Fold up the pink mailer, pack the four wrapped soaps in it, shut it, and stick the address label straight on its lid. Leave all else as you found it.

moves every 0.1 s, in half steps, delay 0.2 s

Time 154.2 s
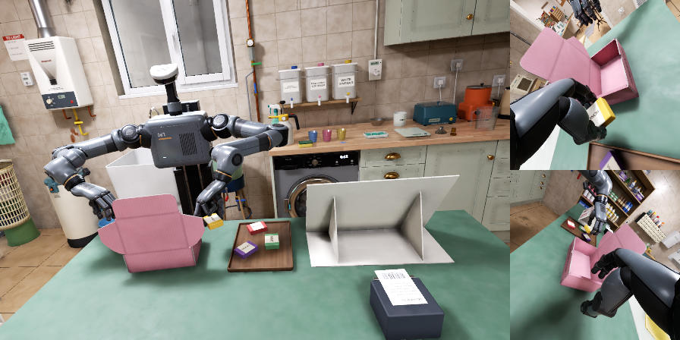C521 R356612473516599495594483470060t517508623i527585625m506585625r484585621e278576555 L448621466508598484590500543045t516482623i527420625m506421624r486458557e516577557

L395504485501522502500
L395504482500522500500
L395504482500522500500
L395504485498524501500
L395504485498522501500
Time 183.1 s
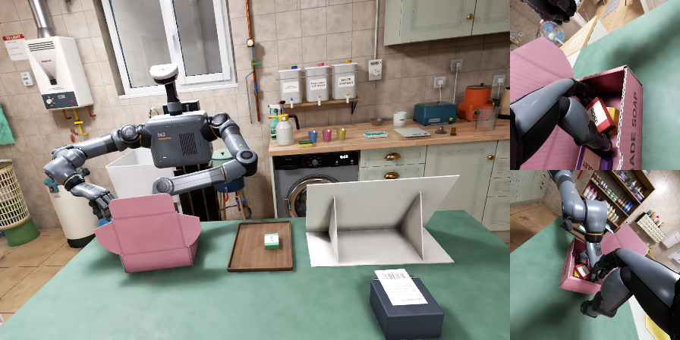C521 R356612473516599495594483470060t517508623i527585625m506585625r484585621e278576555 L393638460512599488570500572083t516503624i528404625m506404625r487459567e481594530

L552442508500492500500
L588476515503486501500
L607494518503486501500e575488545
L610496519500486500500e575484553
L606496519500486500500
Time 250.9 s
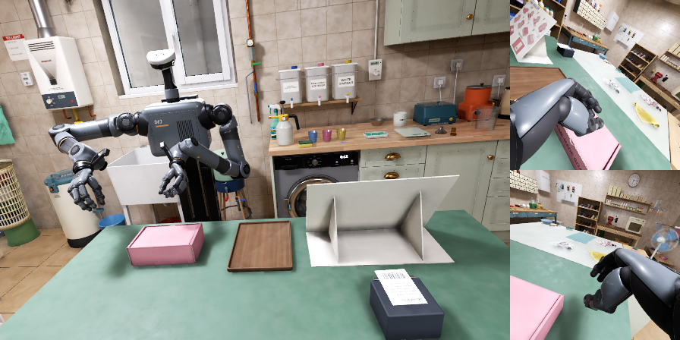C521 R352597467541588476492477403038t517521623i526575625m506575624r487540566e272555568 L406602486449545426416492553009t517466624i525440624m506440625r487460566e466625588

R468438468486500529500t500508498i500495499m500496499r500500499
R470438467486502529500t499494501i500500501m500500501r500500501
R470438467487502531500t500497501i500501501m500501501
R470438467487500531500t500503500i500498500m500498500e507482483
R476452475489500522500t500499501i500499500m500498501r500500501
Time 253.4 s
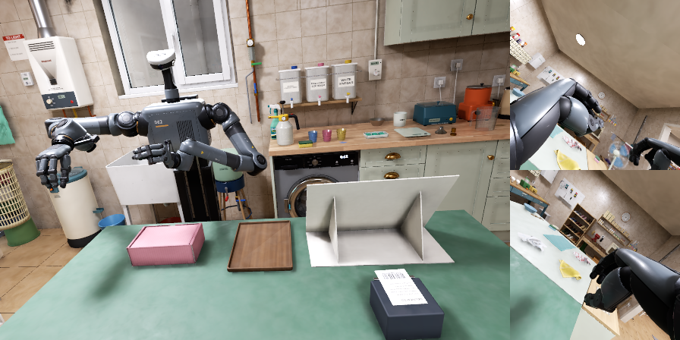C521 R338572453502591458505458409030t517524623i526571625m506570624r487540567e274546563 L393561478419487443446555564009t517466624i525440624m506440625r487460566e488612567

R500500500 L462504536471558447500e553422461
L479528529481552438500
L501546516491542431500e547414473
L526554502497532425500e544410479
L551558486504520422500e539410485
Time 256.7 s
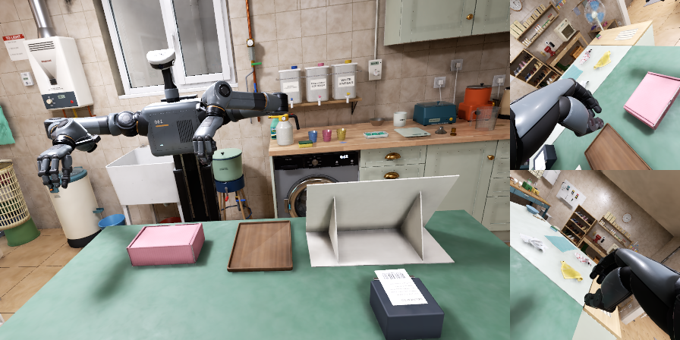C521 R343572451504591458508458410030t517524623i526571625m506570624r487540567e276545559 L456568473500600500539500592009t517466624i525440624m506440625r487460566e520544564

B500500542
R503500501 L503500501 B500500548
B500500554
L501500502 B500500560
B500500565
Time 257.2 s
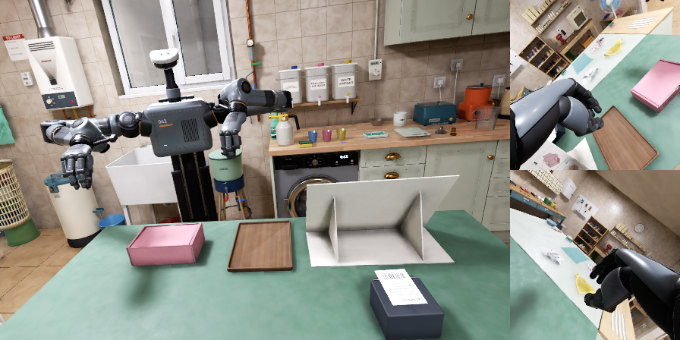C521 R371572444511591460523458412030t517524623i526571625m506570624r487540567e286546539 L478568485500600500524500597009t517466624i525440624m506440625r487460566e526544585

B500500569
B500500574
R501500502 B500500578
B500500580
R501498502 B500500582
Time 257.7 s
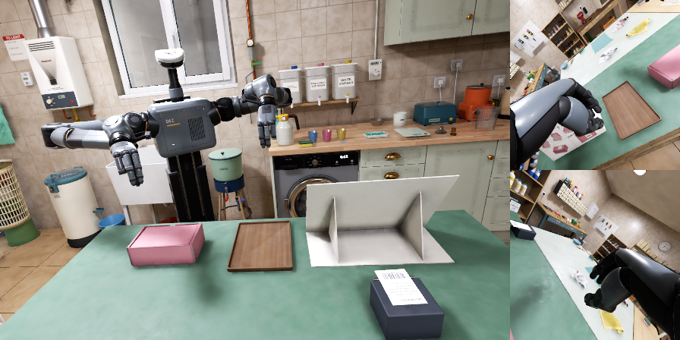C521 R410572443520591463543458420030t517524623i526571625m506570624r487540567e303546518 L506568507500600500500500600009t517466624i525440624m506440625r487460566e528544612

B500500583
L499500503 B500500585
B500500585
B500500584
B500500583
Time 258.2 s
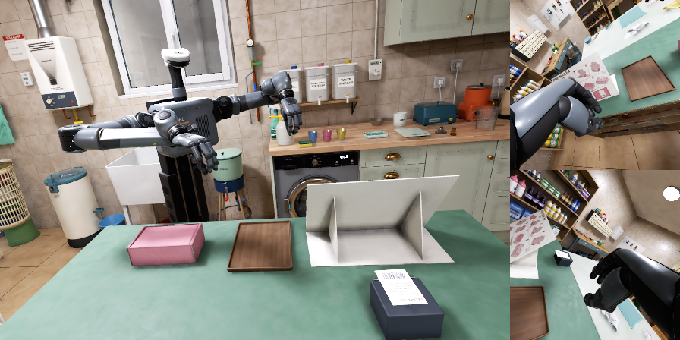C521 R466572457531591472567458439030t517524623i526571625m506570624r487540567e344546490 L534568550500600500466500594009t517466624i525440624m506440625r487460566e518544661

B500500581
L500498500 B500500579
B500500575
B500500571
B500500566
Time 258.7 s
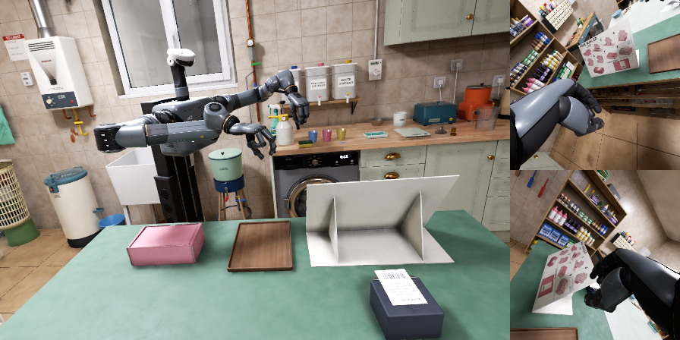C521 R505572482537591481581458460030t517524623i526571625m506570624r487540567e374546480 L545568590500600500442500582009t517466624i525440624m506440625r487460566e502544688

R499500498 B500500561
L498500497 B500500555
B500500549
B500500543
R498500497 B500500537
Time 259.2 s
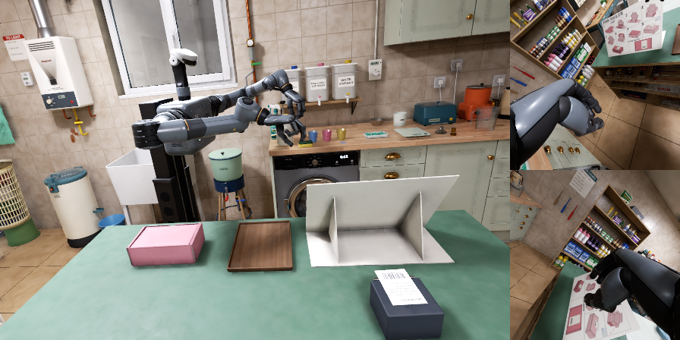C521 R532572511541591491589458480030t517524623i526571625m506570624r487540567e406546479 L546568625500600500425500566009t517466624i525440624m506440625r487460566e480544712

B500500529
B500500522
L501498497 B500500515
R498500497 B500500507
L501500497 B502500501
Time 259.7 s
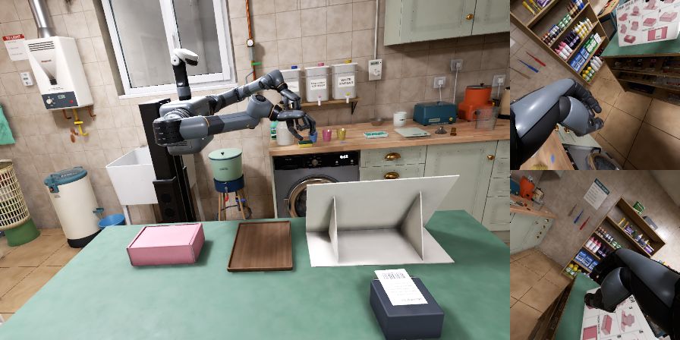C521 R543572527542591496590458491030t517524623i526571625m506570624r487540567e424546481 L543568643500600500417500556009t517466624i525440624m506440625r487460566e465544722

B507500499
B513500499
B520500500
B527500500
B533500500
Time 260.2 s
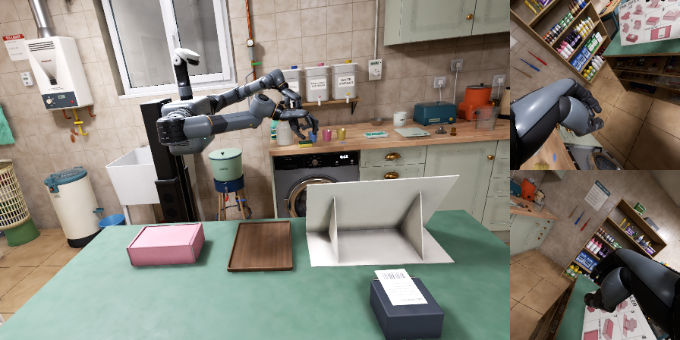C521 R547572527542591496590458491030t517524623i526571625m506570624r487540567e429545481 L547568642500600500417500556009t517466624i525440624m506440625r487460566e470544722

B539500500
B544500500
B549500500
B554500500
B558500500
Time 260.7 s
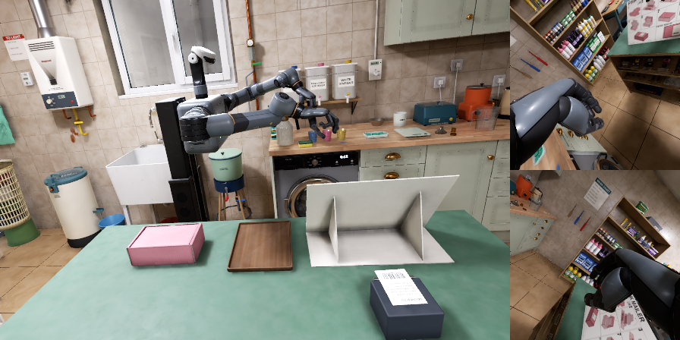C521 R569572525542591496590458491030t517524623i526571625m506570624r487540567e451545479 L569568640500600500417500556009t517466624i525440624m506440625r487460566e492544719

B562500500
B565500500
B567500500
B568500500
B570500500
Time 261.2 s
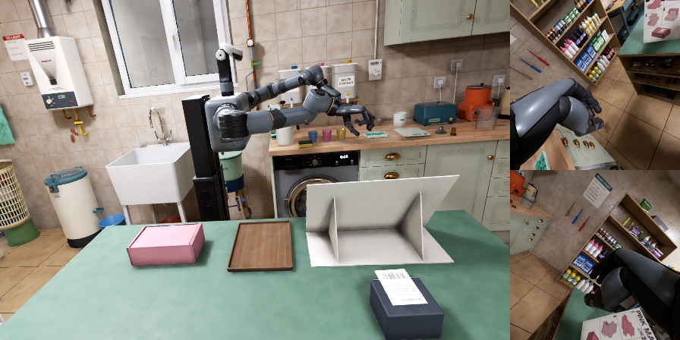C521 R604572521542591496590458491030t517524623i526571625m506570624r487540567e485545475 L604568636500600500417500556009t517466624i525440624m506440625r487460566e526544716

B572500500
B571500499
B570500499
B569500500
B567500500
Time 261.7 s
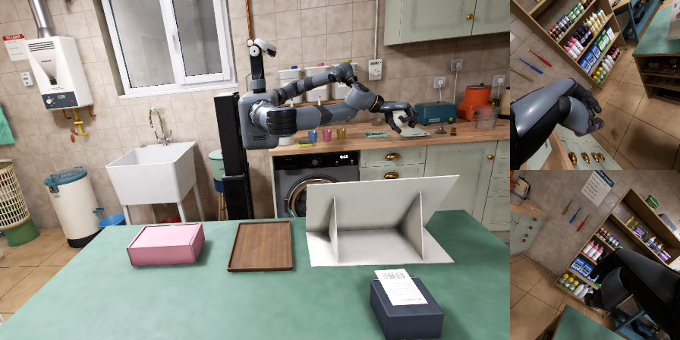C521 R642572517542591496590458491030t517524623i526571625m506570624r487540567e523545471 L642568632500600500417500556009t517466624i525440624m506440625r487460566e565544712

B565500500
B560500500
B557500500
B552500500
B548500500
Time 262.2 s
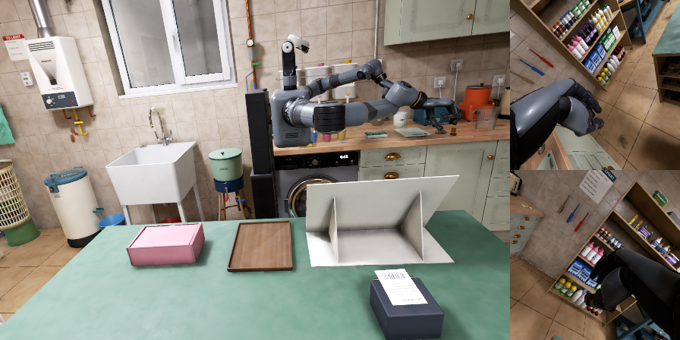C521 R674573513541591496590458491030t517524623i526571625m506570624r487540567e552545468 L674569629500600500417500556009t517466624i525440624m506440625r487460566e593544709

B543500500
B537500500
B532500500
B525500500
B519500500
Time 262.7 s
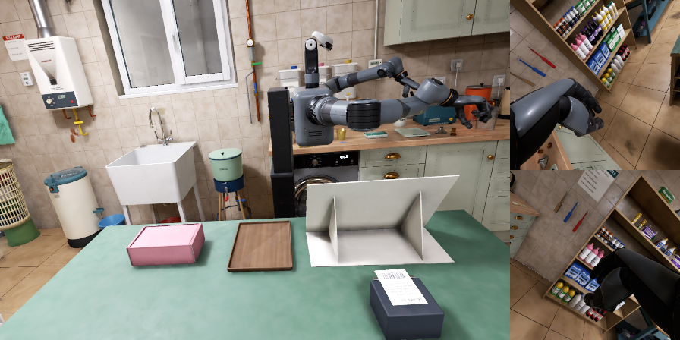C521 R697573511541591496590458491030t517524623i526571625m506570624r487540567e577545465 L698569626500600500417500556009t517466624i525440624m506440625r487460566e618544706

B512500500
hold
B501500497
B500500490
B500500481
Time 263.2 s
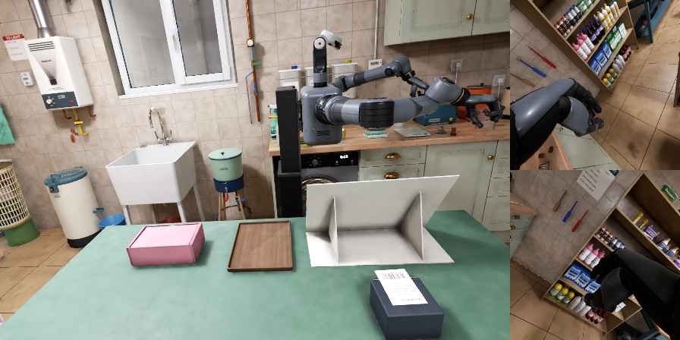C521 R704572510542591496590458491030t517524623i526571625m506570624r487540567e585545464 L705568625500600500417500556009t517466624i525440624m506440625r487460566e627544705

B500500473
R502502496 L502500496 B500500466
L499500496 B500500459
R496500498 B500500452
R496498498 B500500446
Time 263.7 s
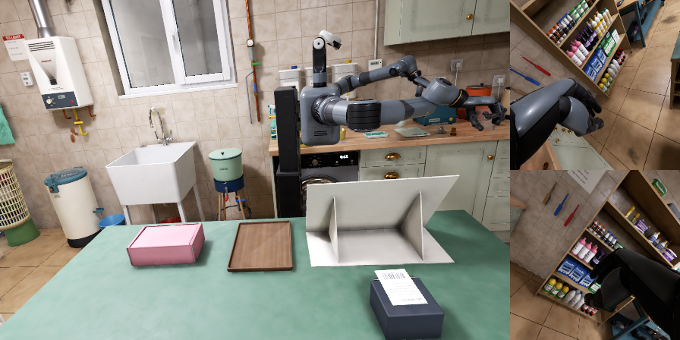C521 R696572497541591492589458483030t517524623i526571625m506570624r487540567e576545463 L707568612500600500423500563009t517466624i525440624m506440625r487460566e635544700

L499498498 B500500440
B500500435
R499500498500502500500 B500500430
L499500498 B500500426
B500500422
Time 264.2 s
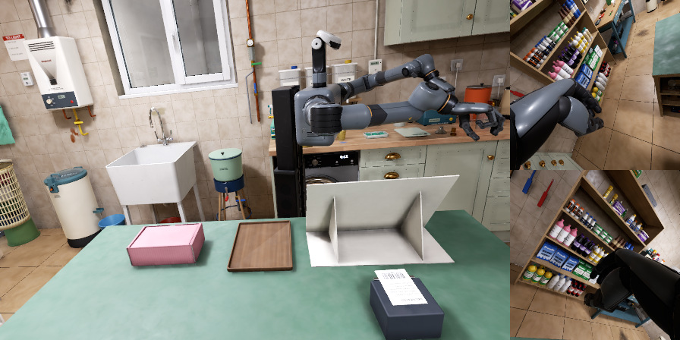C521 R672572469538591483583458463030t517524623i526571625m506570624r487540567e548545462 L707568579500600500438500579009t517466624i525440624m506440625r487460566e656544681

B500500418
B500500416
B500500417
L500500500 B500500416
B500500416
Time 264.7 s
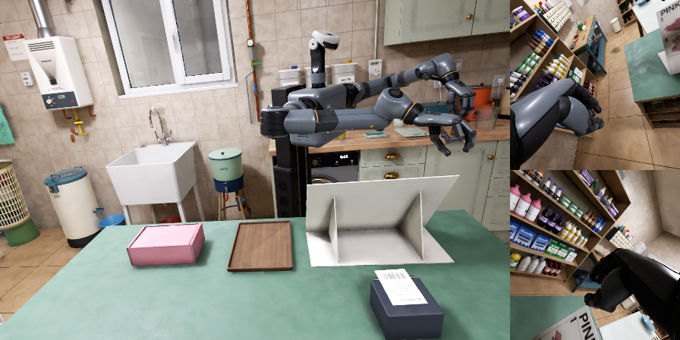C521 R630572441531591472568458440030t517524623i526571625m506570624r487540567e510545471 L696568535500600500464500593009t517466624i525440624m506440625r487460566e677545649

B500500417
B500500419
B500500422
B500500425
B500500431
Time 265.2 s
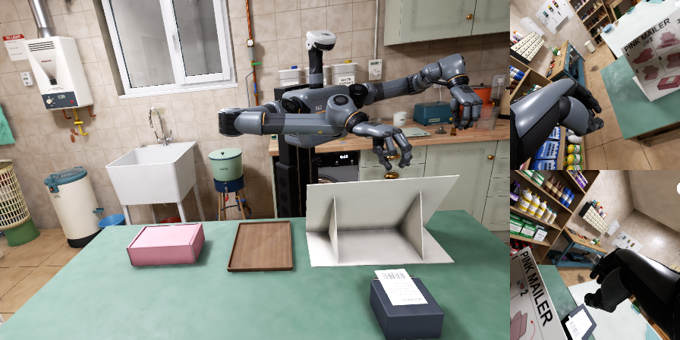C521 R575572426520591464544458421030t517524623i526571625m506570624r487540567e469545496 L669568492500600500498500600009t517466624i525440624m506440625r487460566e690545602

B500500436
B500500441
B500500446
L501500502 B500500453
R503500501 B500500461
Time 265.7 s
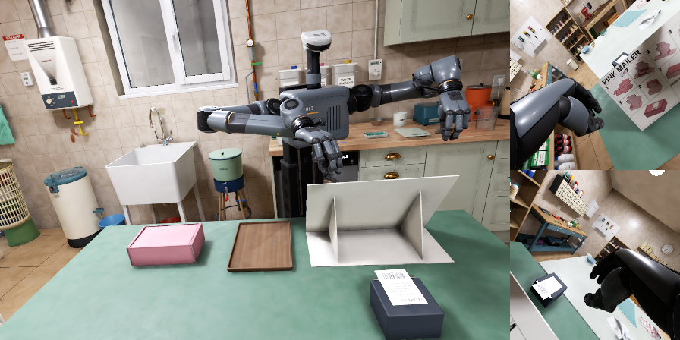C521 R535572427511591460524458412030t517524623i526571625m506570624r487540567e449545520 L642568469500600500521500598009t517466624i525440624m506440625r487460566e688545570

B500500469
L504500502 B500500476
B500500483
R504500499500498500500 L504500502 B500500492
hold
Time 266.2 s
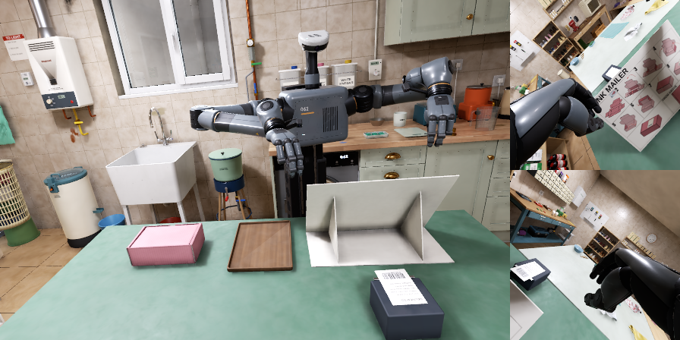C521 R517572430507591459515458410030t517524623i526571625m506570624r487540567e442545531 L629568461500600500532500595009t517466624i525440624m506440625r487460566e685544558

hold
R501498502
hold
hold
hold
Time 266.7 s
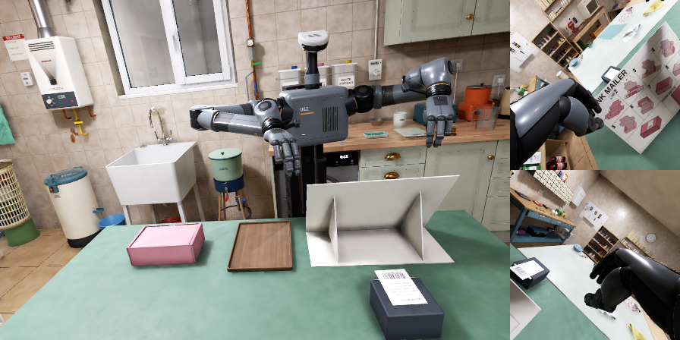C521 R517572431507591459515458410030t517524623i526571625m506570624r487540567e441545533 L628568461500600500532500595009t517466624i525440624m506440625r487460566e685544556

L479502490502498499500t500503500i500497500m500497500
L459504480502494499500t500502500i500498500m500498500
L450506476504494499500t500505500i500495500m500495500
L450506476504494499500t500502500i500498500m500498500
L450506476502494499500t500506500i500495500m500495500
L451504478502494499500t500502500i500498500m500499500
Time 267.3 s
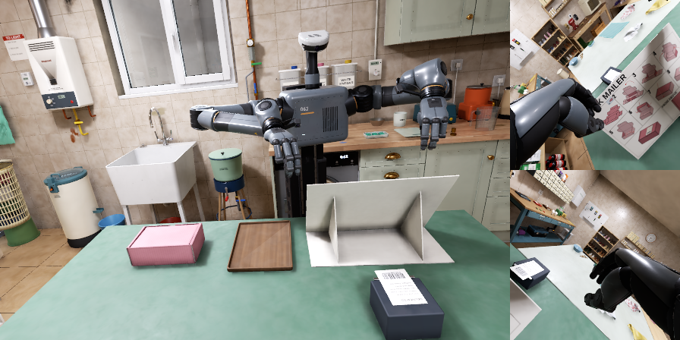C521 R517572431507591459515458410030t517524623i526571625m506570624r487540567e441545533 L621569458500600502529498596014t517468624i525438624m506438625r487460566e682547549

L451504478503494498500t500506500i501494500m500494500
L451506478504494499500t500501500i500498500m500498500
L452506477503494501500t500506500i501494500m500494500
L452506477502494499500t500502500i500499500m500499500
L451506478502494499500t500507500i501494500m500494500
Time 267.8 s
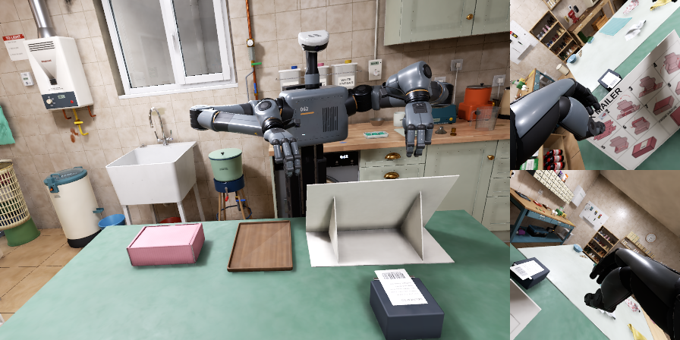C521 R517572431507591459515458410030t517524623i526571625m506570624r487540567e441545533 L607571451501600506524494597026t517474624i525431624m506432625r487460566e673549535

L452504477502494499500t500502500i500499500m500499500
L452504477503494501500t500507500i501494500m500494500e461494464
L452506477504494499500t500501500i500499500m500499500e459488465
L451506478503494498500t500506500i501494500m500493500e456496465
L451506478502494499500t500501500i500499500m500499500e456498467
